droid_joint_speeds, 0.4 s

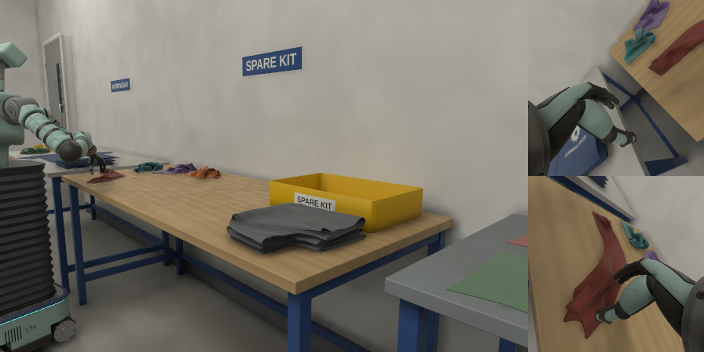R joints 15 57 -30 135 53 -82 62, 383 -206 56, 2 1 -100, 94 35 2, 62, tips 12 2 105, 18 77 106, 3 77 105. L joints 67 81 -64 133 74 -77 90, 444 219 171, 0 0 -100, -99 17 0, 57, tips 13 -5 104, 18 -74 105, 4 -74 105. Torso joints 254. Base. Camera -671 -2087 349, 79 59 -16, 60 -80 0

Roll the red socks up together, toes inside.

[-0.04, -0.12, -0.09, -0.18, -0.20, 0.17, -0.13, 0.21, 0.000, 0.000, 0.000, 0.000, 0.000, 0.000, 0.000, 0.000, 0.000, 0.00, 0.00, 0.00, 0.00, 0.00, 0.00, 0.00, 0.29, 0.000, 0.000, 0.000, 0.000, 0.000, 0.000, 0.000, 0.000, 0.000, 0.000, 0.000, 0.000, 0.000]
